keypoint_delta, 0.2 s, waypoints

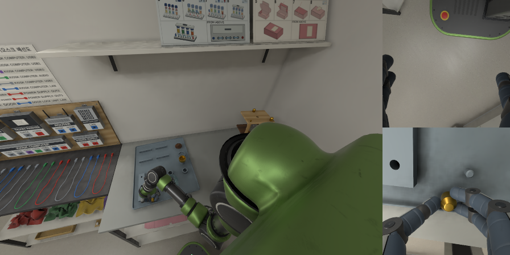R -236 828 302, 0 100 0, 87 0 48, 13, tips 0 -15 145, 12 13 146, -12 17 147. L -182 875 -216, -9 99 9, 72 13 -68, 126, tips 0 75 145, 12 -74 147, -12 -74 147. Base. Head -47 41. Camera 1617, 0 65 76, 100 0 0

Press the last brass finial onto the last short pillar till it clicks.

R501470501511501507488501494t500503499i500498499m500495499 L500500500 B500500500
